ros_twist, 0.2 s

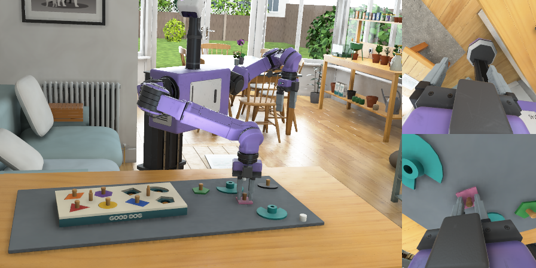R 554 -276 33, 0 -1 -100, -78 -63 0, 26. L 350 280 228, 0 0 -100, 0 -100 0, 94. Base. Camera 1431 -1553 658, -62 74 -26, 75 66 5

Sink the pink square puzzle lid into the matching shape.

right_twist: {linear: {x: 0.000, y: 0.000, z: 0.000}, angular: {x: 0.02, y: 0.01, z: 0.00}}
right_gripper: {position: 0.026}
left_twist: {linear: {x: 0.000, y: 0.000, z: 0.000}, angular: {x: 0.00, y: 0.00, z: 0.00}}
left_gripper: {position: 0.094}
cmd_vel: {linear: {x: 0.000, y: 0.000}, angular: {z: 0.00}}
